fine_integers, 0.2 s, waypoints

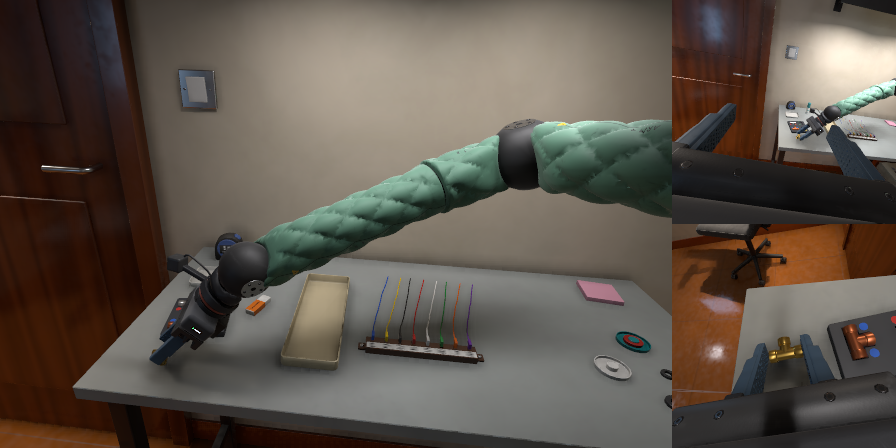R 847 88 33, 39 59 -71, 83 -56 0, 39. L 647 532 394, 67 -74 -7, -74 -67 -6, 110. Camera 268 198 495, 71 -59 -40, -63 -78 3
84705,8828,3299,-23043,-12244,-9512,3944,64664,53167,39420,17915,-8548,17138,11000

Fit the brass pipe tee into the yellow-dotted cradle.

84733,8677,4408,-23960,-11040,-9874,2950,64645,53160,39425,17914,-8561,17148,11000
